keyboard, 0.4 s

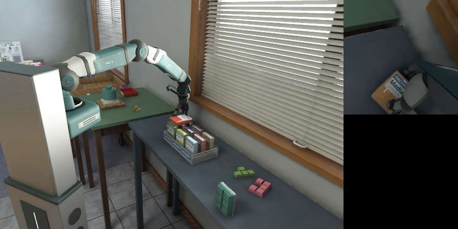R 43 595 1302, -37 81 -45, 52 58 63, 63, tips 15 9 124, 21 87 125, 4 86 125. Base. Camera 643, 1 39 92, 100 -2 0

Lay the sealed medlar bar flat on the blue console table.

> a5 f5 s6 i7 q1 l8 z33 thumb 0 -11 0 index 0 14 -2 middle 0 12 0
